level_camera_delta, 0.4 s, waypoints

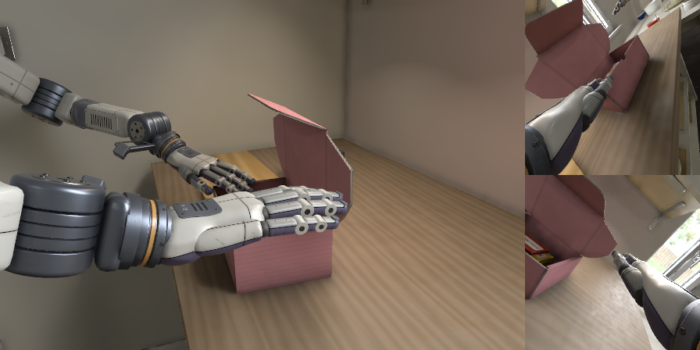R -4 242 374, 48 85 22, 77 -53 35, 29, tips 55 104 75, 26 143 97, 4 153 102, -18 145 97, -40 123 85. L -123 329 739, 28 95 -16, -80 32 51, 29, tips 55 -104 74, 27 -143 97, 4 -153 102, -18 -149 90, -40 -123 85. Base. Camera 1181, -1 33 94, 100 4 0

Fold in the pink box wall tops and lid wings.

R604504513497498505500t500500500i500500500m500501500r500500500l501500500 L497512502501500506499t500501501i500500500m500502502r500517519 B500500500
